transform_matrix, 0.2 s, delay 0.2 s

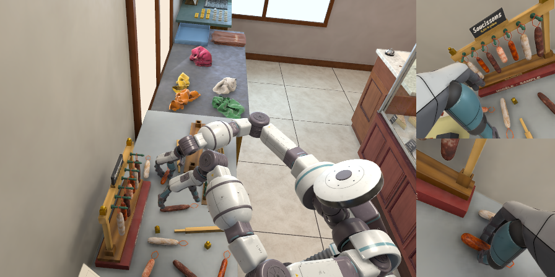R 788 -543 25, 0 0 -100, 89 -45 0, 21, tips 21 33 154, 30 75 155, 6 75 154. L 765 -147 266, 0 0 -100, -100 0 0, 119, tips 22 14 152, 30 -130 154, 6 -130 154. Base. Camera 911 756 1332, -20 -76 -62, -98 19 8
right matrix: 0.450 0.893 0.000 0.788 0.893 -0.450 -0.001 -0.543 -0.001 0.001 -1.000 0.025; gripper: 0.021; thumb: 0.021 0.033 0.154; index: 0.030 0.075 0.155; middle: 0.006 0.075 0.154
left matrix: 0.000 -1.000 0.000 0.765 -1.000 0.000 0.000 -0.147 0.000 0.000 -1.000 0.266; gripper: 0.119; thumb: 0.022 0.014 0.152; index: 0.030 -0.130 0.154; middle: 0.006 -0.130 0.154
base: 0.000 0.000 0.000

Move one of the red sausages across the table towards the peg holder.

right matrix: 0.449 0.893 0.000 0.788 0.893 -0.449 -0.001 -0.543 -0.001 0.001 -1.000 0.027; gripper: 0.004; thumb: 0.022 0.045 0.151; index: 0.030 0.067 0.153; middle: 0.006 0.073 0.154
